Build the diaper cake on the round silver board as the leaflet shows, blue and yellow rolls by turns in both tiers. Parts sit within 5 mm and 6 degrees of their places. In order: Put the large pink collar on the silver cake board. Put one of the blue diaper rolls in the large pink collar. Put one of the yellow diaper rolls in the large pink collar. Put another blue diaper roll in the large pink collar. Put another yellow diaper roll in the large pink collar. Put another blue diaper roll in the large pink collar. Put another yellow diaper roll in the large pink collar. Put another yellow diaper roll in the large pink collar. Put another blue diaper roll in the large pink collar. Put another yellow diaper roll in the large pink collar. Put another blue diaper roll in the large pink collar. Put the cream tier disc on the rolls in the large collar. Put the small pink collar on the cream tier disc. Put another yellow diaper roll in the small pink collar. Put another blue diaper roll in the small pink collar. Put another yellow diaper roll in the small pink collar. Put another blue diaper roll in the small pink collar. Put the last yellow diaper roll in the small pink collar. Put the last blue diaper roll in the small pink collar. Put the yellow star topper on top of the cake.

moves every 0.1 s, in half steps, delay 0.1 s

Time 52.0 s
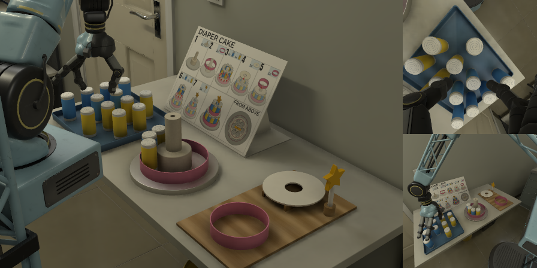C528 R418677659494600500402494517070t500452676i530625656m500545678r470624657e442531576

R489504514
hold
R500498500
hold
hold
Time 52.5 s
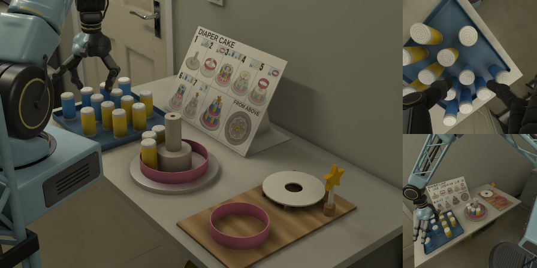C528 R415678664494600501401494516070t500452676i530625656m500545678r470624657e440534578

hold
R504516500t500503500m500497500
R509532501t500507500m500493500
R509540501t500510500m500490500
R504538500t500512500m500489500
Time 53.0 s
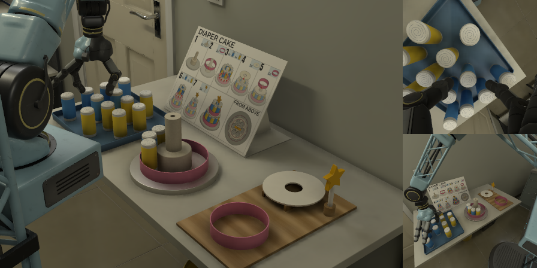C528 R417684664494600501401494516059t500458676i530625656m500540678r470624657e441537581

R503528499t500512500m500488500
R502518501t500502500i500499501m500497500
R500508500t500510498i500495504m500484496r500498502
Rt500502500i500499500m500498500r500500499
Rt500501500i500501499
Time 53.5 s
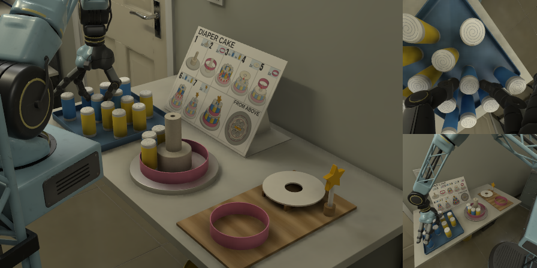C528 R417688664494600501401494516037t500467675i530622659m500528677r470623659e441540583

R500496500t500509498i500499501m500488497r500499500
R500478500t500517495i500496504m500474491r500498502
R500454500t500520494i500492506m500470488r500495504
R501432498t500517494i500492506m500474490r500494504
R501418498t500517495i500492506m500477491r500493505
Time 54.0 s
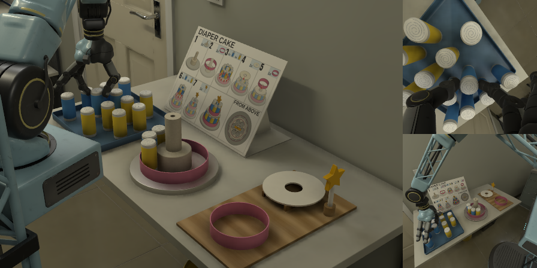C528 R417682664494600501401494516032t500469675i530618663m500525677r470616665e441537581

R504412493t500514496i500492505m500481493r500492505
R509412482t500511497i500492505m500483495r500492505
R526428457499498502500t500510498i500492505m500485496r500492505
R540448435499496502500t500509498i500492505m500487496r500493504
R550470418499494502500t500508498i500492504m500488496
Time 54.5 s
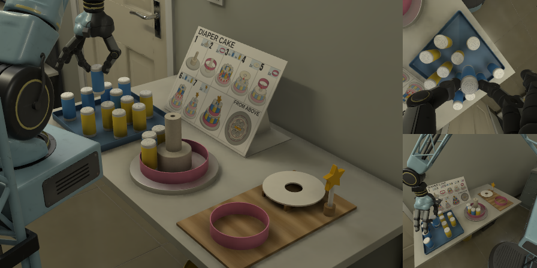C528 R422659655494600502401494514032t500470675i530605671m500525677r470603673e443520564

R556484410498492499500t500507498i500491504m500489497r500496502
R557490408498492499500t500506498i500493504m500491497r500497501
R557492408497492501500t500506499i500495503m500491498r500497501
R557496408497492501500t500506499m500492498r500497501
R558498409499492502500r500496501
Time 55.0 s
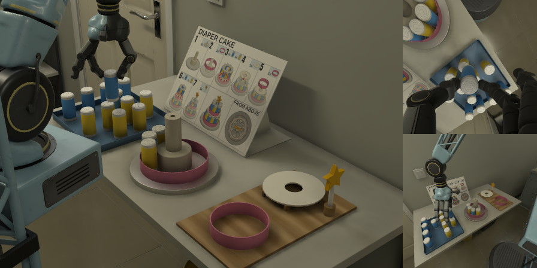C528 R435656633494600501400494507033t500469676i530595676m500526678r470598675e448510549

R557498408499492502500r500497501
R557498408497494501500t500505499
R554500409497494501500m500493498
R556504410498492499500i500501499r500501500
R557506408498492499500t500505499i500502499m500494498r500502499
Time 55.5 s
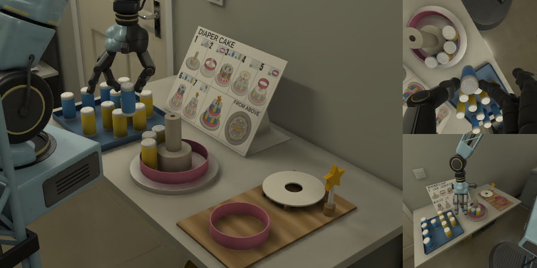C528 R450656608494600500400494500034t500469676i530595676m500526678r470595676e453502532

R556506410500492500500t500504499i500503498r500503499
R555506411500492500500i500504499r500503499
R552508412497494501500t500505499i500502499m500492498
R546508422497494501500t500506498i500499500r500499500
R539506437498494499500i500497501m500491497r500497501
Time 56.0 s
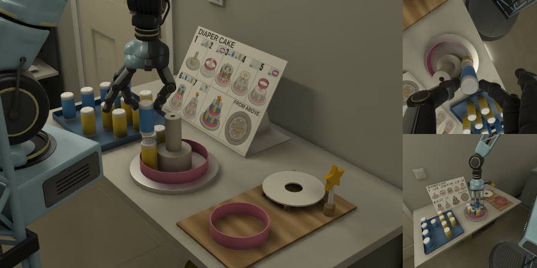C528 R466659581494600500401494492035t500469676i530598675m500527678r470598675e456497514

R529506452i500498501
R521504466498498499500i500498501r500498501
R510502483t500507498m500490497
R503500495m500488497
Rt500508498
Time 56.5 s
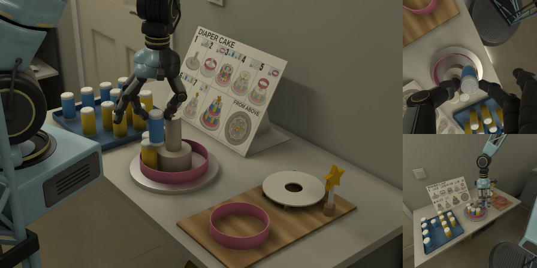C528 R471660573494600499401494490034t500469676i530595676m500526678r470595676e457496510

hold
hold
R502502501
R502508504499500497500t500507498m500490497
R501524503
R499540502t500506498m500491497
